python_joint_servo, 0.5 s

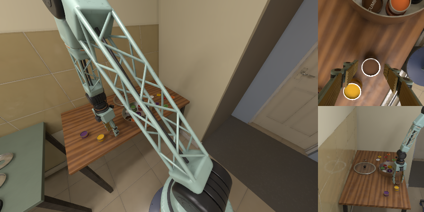R joints -11 41 118 0 21 83, 685 128 56, 0 0 -100, -95 -32 0, 80. Torso joints 151. Base. Camera 45 157 769, 59 -47 -65, -62 -78 0
arm.servo_j([-0.193, 0.719, 2.064, -0.001, 0.363, 1.442])
arm.gripper.move(0.080)
torso.move(0.151)
base.move(0.000, 0.000, 0.000)

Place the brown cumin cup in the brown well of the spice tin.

arm.servo_j([-0.193, 0.723, 2.067, -0.001, 0.352, 1.441])
arm.gripper.move(0.040)
